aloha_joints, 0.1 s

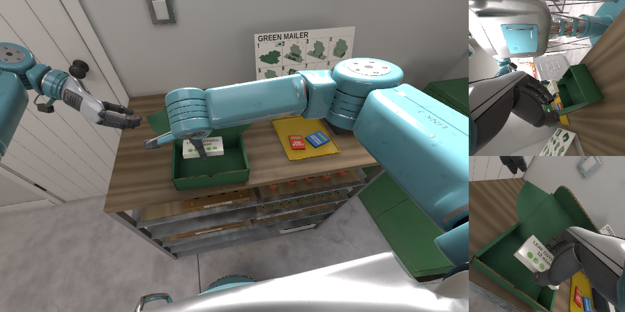R joints 89 11 -93 101 47 -94 91, 478 4 147, -1 -9 -100, 100 -4 -1, 51, tips 15 14 124, 21 80 125, 4 80 125. L joints 70 28 -37 53 108 -105 -145, 558 178 214, 36 -67 -65, 88 47 0, 34, tips 15 -23 124, 21 -71 126, 4 -72 126. Torso joints 357. Base. Camera 125 -15 545, 60 -12 -79, -20 -98 0
[1.220, 0.488, -0.640, 0.918, 1.878, -1.829, -2.524, 0.35, 0.015, -0.023, 0.124, 0.021, -0.071, 0.126, 0.004, -0.072, 0.126, 1.548, 0.186, -1.623, 1.769, 0.815, -1.638, 1.596, 0.53, 0.015, 0.014, 0.124, 0.021, 0.080, 0.125, 0.004, 0.080, 0.125, 0.357, 0.000, 0.000, 0.000]

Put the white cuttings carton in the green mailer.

[1.220, 0.488, -0.640, 0.918, 1.878, -1.829, -2.524, 0.35, 0.015, -0.022, 0.125, 0.021, -0.071, 0.126, 0.004, -0.072, 0.125, 1.466, 0.089, -1.653, 1.575, 0.728, -1.543, 1.559, 0.37, 0.015, 0.021, 0.124, 0.021, 0.075, 0.125, 0.004, 0.077, 0.125, 0.357, 0.000, 0.000, 0.000]
